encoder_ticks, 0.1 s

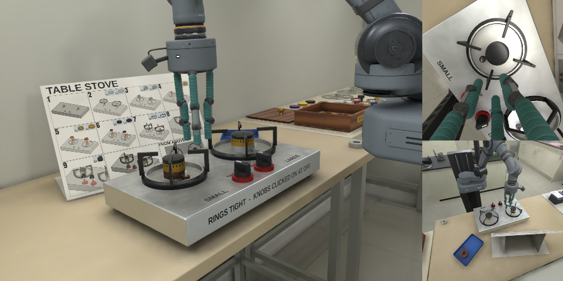R joints -66 40 26 102 -17 62 85, 449 300 161, 0 -1 -100, 97 26 -1, 36. Torso joints 801. Camera -94 811 356, 68 -69 -27, -72 -69 -5
1298,2503,2343,3206,1854,2751,3011,36,801

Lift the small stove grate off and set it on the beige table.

1296,2500,2345,3202,1860,2747,3014,36,801
